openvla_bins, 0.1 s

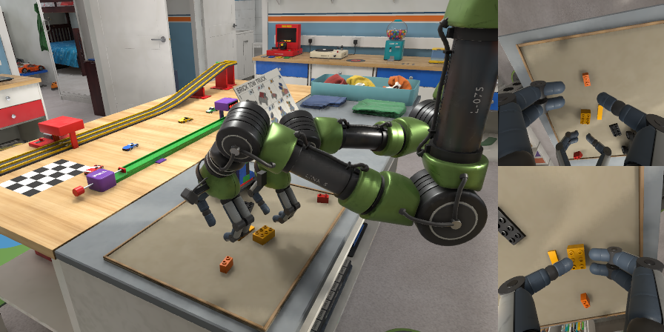R 56 121 871, 4 91 42, 75 25 -61, 21, tips 0 -19 129, 12 19 130, -12 19 131. L -53 130 718, 3 91 42, -72 -27 64, 42, tips 0 30 130, 12 -29 131, -12 -29 131. Base. Camera 533, -3 -91 -41

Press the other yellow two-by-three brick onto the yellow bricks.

127 130 128 128 128 128 42 128 128 128 128 128 128 128 128 128 128 128 128 128 128 128 85 128 128 128 128 128 128 128 128 128 128 128 128
